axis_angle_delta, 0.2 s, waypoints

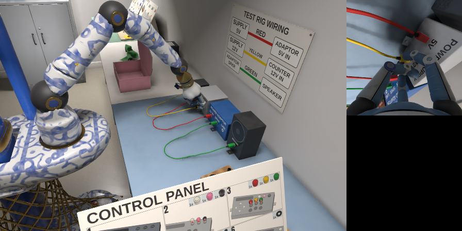R 667 88 46, 47 0 -88, 88 -1 47, 16, tips 0 24 113, 11 -2 141, -12 -2 141. Base. Camera 231 -736 669, 28 75 -60, 95 -32 4

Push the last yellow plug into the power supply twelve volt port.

position: 0.7 -0.1 -0.1; rotation: -0.11 -0.86 -0.49 0.1; gripper: 1.9; thumb: 0.0 0.0 0.1; index: -2.5 0.0 -1.5; middle: 2.5 0.0 -1.5
base: 0.0 0.0 0.0
